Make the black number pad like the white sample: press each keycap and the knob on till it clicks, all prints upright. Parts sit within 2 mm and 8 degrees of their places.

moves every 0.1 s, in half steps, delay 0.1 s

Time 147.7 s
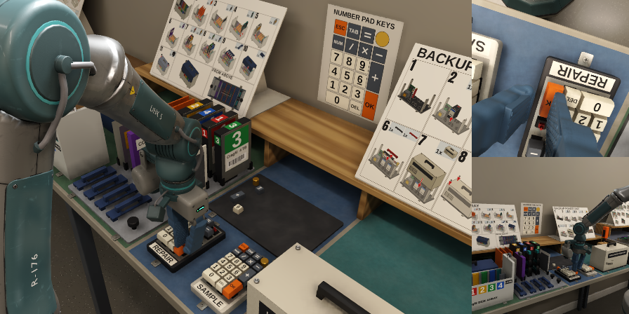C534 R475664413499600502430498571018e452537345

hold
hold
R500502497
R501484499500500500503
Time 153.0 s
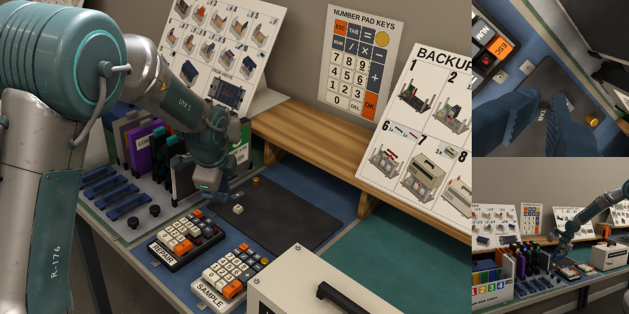C534 R491659446515592537535460585012e455540352

R458506458500556500500
R468506465500548500500
R480508475503532500500
R490506485501518502500
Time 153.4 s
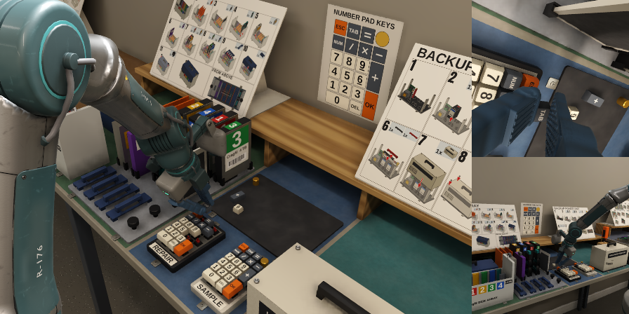C534 R484660439528591530562459567012e449539350

R496502493
R500498497500502500500
hold
hold
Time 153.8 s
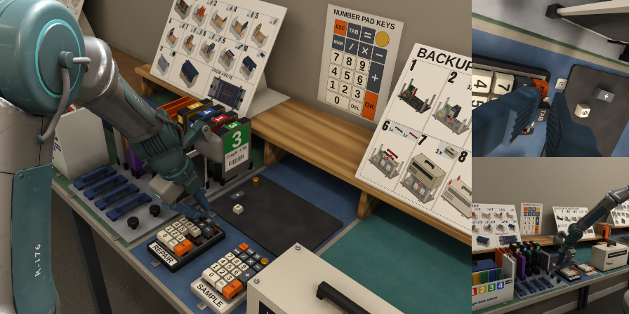C534 R484661438529591529565459564012e449539350

hold
R499500496499500501500
R499504493
R500508494497500500500
R500510497
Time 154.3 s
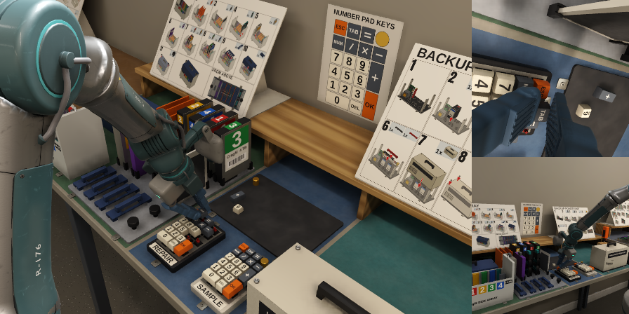C534 R483662437529592528565460564012e449539351

R499506499
R499502499501500501510
R500498497501500501505
R500498497
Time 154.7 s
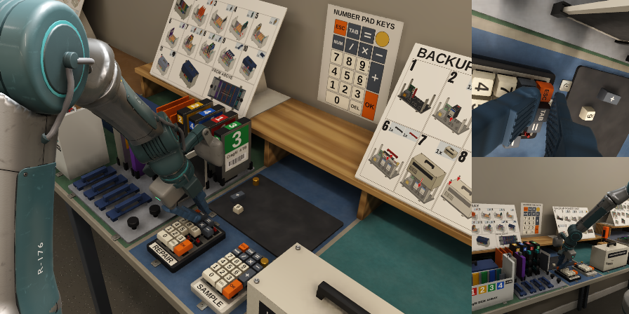C534 R483664437528592528566460564012e450540352

hold
hold
hold
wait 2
R503498494484502513500
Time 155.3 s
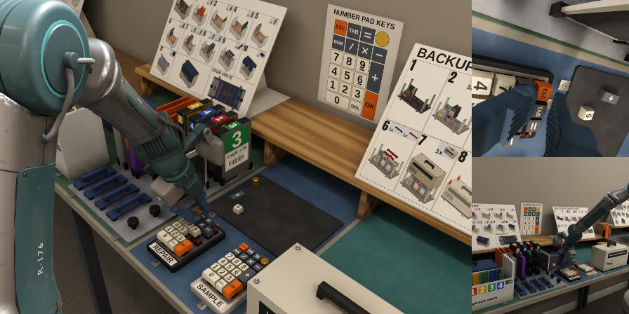C534 R484663437528592528566460564016e450540352

R503496494470502527500
R494496492463500537500
R484498482465500539500
R483500483476500527500
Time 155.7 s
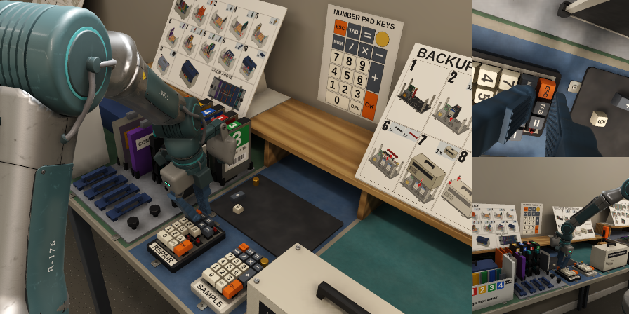C534 R482663435506600505571492570017e455544358

R491506492
R499516496
R500522497
R500524497
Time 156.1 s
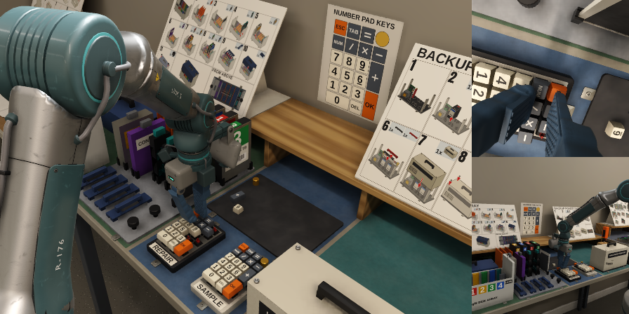C534 R481664435501600502571498570017e456545361

hold
hold
R501504496
R503488497500498500504
R507476501501486499500
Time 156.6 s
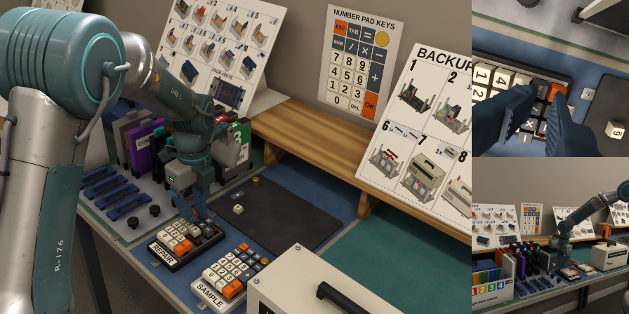C534 R481664435501600501571498570017e456545360

R511470506503468497500
R522480515503440497500
R533492522503416497500
R539498528505400497500
